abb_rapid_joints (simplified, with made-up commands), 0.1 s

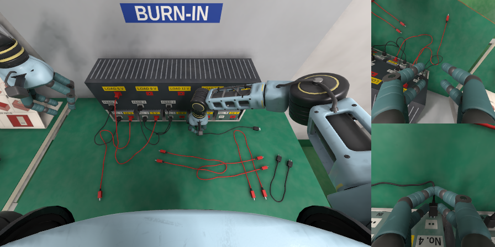R joints 85 16 -117 81 85 -59 -25, 492 -54 49, 8 1 -100, -6 100 0, 0, tips 19 -2 129, 19 6 131, -19 14 130, -19 -13 130. L joints 107 81 -87 116 102 -107 -28, 389 351 347, 0 0 -100, -42 91 0, 29, tips 19 23 131, 19 -23 131, -19 -22 131, -19 23 131. Torso joints 762. Base. Head 0 57. Camera 124 2 650, 55 0 -84, 0 -100 0
T_ROB_R: MoveAbsJ [85.2,16.4,-116.9,81.2,84.8,-59.2,-24.8], v10, fine, tool0;
T_ROB_R: g_MoveTo 0.0;
T_ROB_R: Set_thumb [18.5,-1.7,129.0];
T_ROB_R: Set_index [18.6,6.4,131.0];
T_ROB_R: Set_middle [-18.6,14.4,130.4];
T_ROB_R: Set_ring [-18.6,-13.1,130.0];
T_ROB_L: MoveAbsJ [107.4,80.7,-86.6,115.8,102.0,-107.1,-28.0], v10, fine, tool0;
T_ROB_L: g_MoveTo 29.0;
T_ROB_L: Set_thumb [18.7,22.6,131.1];
T_ROB_L: Set_index [18.6,-22.6,130.9];
T_ROB_L: Set_middle [-18.6,-22.3,131.1];
T_ROB_L: Set_ring [-18.6,22.6,131.3];
Set_torso [762.5];
Set_base [0.0,0.0,0.0];
Set_head [0.0,56.6];

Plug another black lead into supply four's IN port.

T_ROB_R: MoveAbsJ [85.3,16.7,-117.0,81.5,84.7,-59.1,-24.8], v20, fine, tool0;
T_ROB_R: Set_thumb [18.4,35.0,94.2];
T_ROB_R: Set_index [18.6,-43.0,66.9];
T_ROB_R: Set_middle [-18.6,-37.0,73.5];
T_ROB_R: Set_ring [-18.6,36.7,73.3];
T_ROB_L: g_MoveTo 29.1;
T_ROB_L: Set_index [18.6,-23.0,130.7];
T_ROB_L: Set_middle [-18.6,-22.4,131.1];
T_ROB_L: Set_ring [-18.6,22.7,131.2];
